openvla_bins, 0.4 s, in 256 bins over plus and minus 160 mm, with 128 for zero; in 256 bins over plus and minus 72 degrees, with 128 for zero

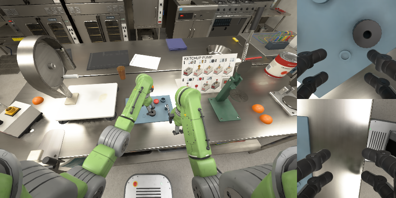R 149 148 649, 0 61 80, 19 78 -60, 42, tips 18 -29 147, 18 29 147, -18 29 146, -18 -29 147. L -23 69 802, 0 62 78, 82 45 -35, 54, tips 19 35 147, 18 -35 147, -18 -35 147, -18 35 147. Base. Head 0 53. Camera 766, 0 -60 -80

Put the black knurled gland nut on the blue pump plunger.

128 128 128 128 128 128 85 128 128 128 128 128 128 128 128 128 128 128 128 129 126 133 129 128 128 110 128 128 128 128 128 128 128 128 128 128 128 128 128 128 128 128 128
